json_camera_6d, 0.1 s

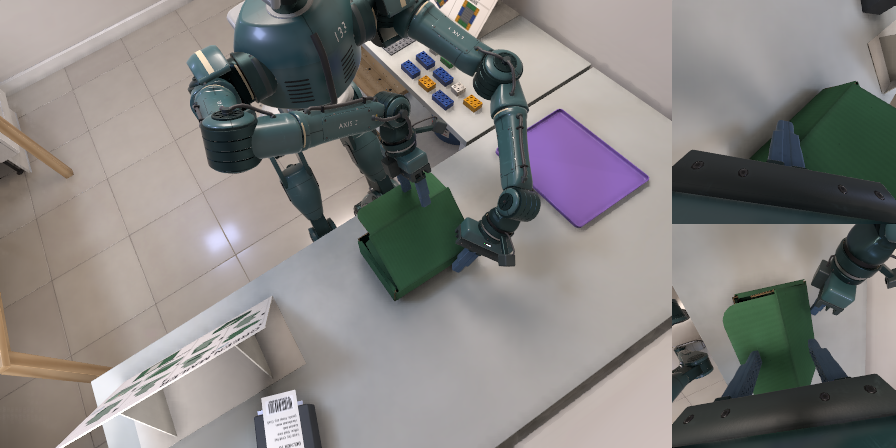R 175 -68 864, 36 70 62, 40 49 -78, 65. L 285 97 912, -36 65 67, -91 -40 -11, 0. Base. Camera 1765, -14 -43 -89
{"right": {"position": [0.175, -0.068, 0.864], "rotation": [0.845, -0.524, 0.107, 0.400, 0.485, -0.778], "gripper": 0.065}, "left": {"position": [0.285, 0.097, 0.912], "rotation": [-0.192, 0.648, -0.737, -0.911, -0.396, -0.110], "gripper": 0.000}, "base": [0.000, 0.000, 0.000]}

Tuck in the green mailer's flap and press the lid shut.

{"right": {"position": [0.176, -0.064, 0.867], "rotation": [0.845, -0.525, 0.106, 0.399, 0.485, -0.778], "gripper": 0.065}, "left": {"position": [0.283, 0.096, 0.914], "rotation": [-0.192, 0.648, -0.737, -0.912, -0.395, -0.109], "gripper": 0.000}, "base": [0.000, 0.000, 0.000]}
